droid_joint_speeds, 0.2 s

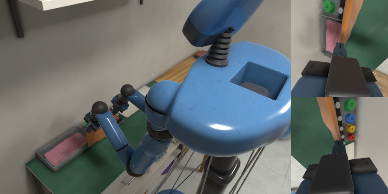R joints -25 17 108 -11 -102 -70, 557 -39 191, 42 0 -91, 91 0 42, 2. L joints -8 12 115 -3 -102 -84, 556 163 191, 42 0 -91, -91 0 -42, 3. Torso joints 676. Base. Camera -191 721 1113, 46 -65 -60, -79 -62 7

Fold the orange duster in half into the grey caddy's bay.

[0.00, 0.00, 0.00, 0.00, 0.00, 0.00, 1.00, 0.00, 0.00, 0.00, 0.00, 0.00, 0.00, 0.94, 0.000, 0.000, 0.247, 0.00]
